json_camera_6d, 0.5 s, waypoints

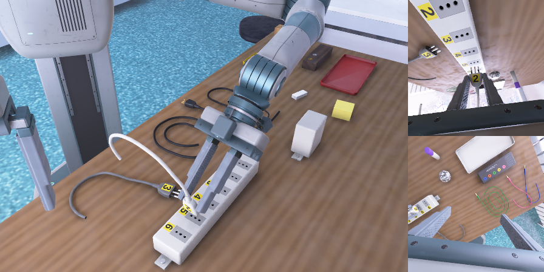R -263 88 431, -1 78 62, -97 15 -21, 128. L -18 118 650, -49 87 -2, 75 41 -52, 33. Camera 584, 1 -78 -62
{"right": {"position": [-0.263, 0.088, 0.431], "rotation": [0.261, 0.603, -0.754, -0.965, 0.151, -0.213], "gripper": 0.128}, "left": {"position": [-0.018, 0.118, 0.650], "rotation": [0.447, 0.272, 0.852, 0.749, 0.407, -0.523], "gripper": 0.033}}

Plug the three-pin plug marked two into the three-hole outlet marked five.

{"right": {"position": [-0.264, 0.088, 0.431], "rotation": [0.261, 0.602, -0.755, -0.965, 0.152, -0.213], "gripper": 0.128}, "left": {"position": [-0.010, 0.115, 0.658], "rotation": [0.271, 0.442, 0.855, 0.820, 0.359, -0.446], "gripper": 0.023}}
